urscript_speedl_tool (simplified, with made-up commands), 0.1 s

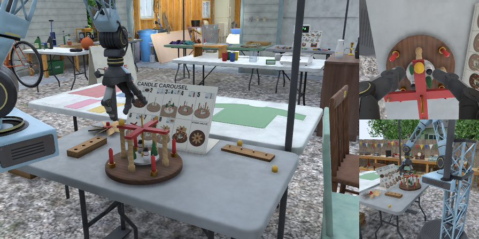R -235 359 1249, 1 100 0, 52 -1 86, 49, tips 0 -37 176, 30 122 159, 0 35 178, -30 123 158. Base. Camera 578, 0 30 95, 100 1 0

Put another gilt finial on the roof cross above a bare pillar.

speedl(in_tool([0.213, -0.031, 0.002, 0.00, 0.00, 0.00]), a=5)
rq_move(173)
set_thumb([0.000, 0.000, 0.000])
set_index([0.000, 0.010, -0.004])
set_middle([0.000, 0.000, 0.000])
set_ring([0.000, 0.000, 0.000])
set_base([0.000, 0.000, 0.00])
